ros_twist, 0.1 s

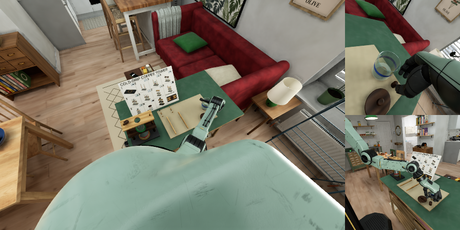R 345 -640 78, 0 0 -100, 26 -97 0, 32, tips 19 30 148, 30 81 150, 8 82 150, -13 48 79. Camera 84 -40 953, 40 -30 -86, -60 -80 0

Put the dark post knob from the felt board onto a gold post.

twist: {linear: {x: -0.006, y: 0.001, z: -0.073}, angular: {x: 0.00, y: 0.00, z: 0.00}}
gripper: {position: 0.032}
thumb: {thumb_x: 0.000, thumb_y: 0.000, thumb_z: 0.000}
index: {index_x: 0.000, index_y: 0.000, index_z: 0.000}
middle: {middle_x: 0.000, middle_y: 0.000, middle_z: 0.000}
ring: {ring_x: 0.000, ring_y: 0.000, ring_z: 0.000}
